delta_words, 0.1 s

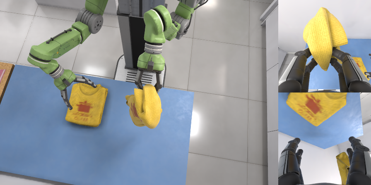R -279 933 283, 43 82 -37, 72 -7 69, 126, tips 18 -74 147, 18 74 147, -18 74 147, -18 -74 147. L 23 730 230, -13 64 -76, -98 1 17, 4, tips 18 6 147, 18 -14 148, -18 -10 147, -18 10 147. Base. Camera 2000, -1 95 30, 100 1 0

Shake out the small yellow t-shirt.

R right 18 up 4 near 4 tipnear 3 ccw 5 tipright 2 L right 1 up 38 near 8 tipnear 6 tipleft 1 close 4t500473484i500537478m500535478r500465478 B500500500
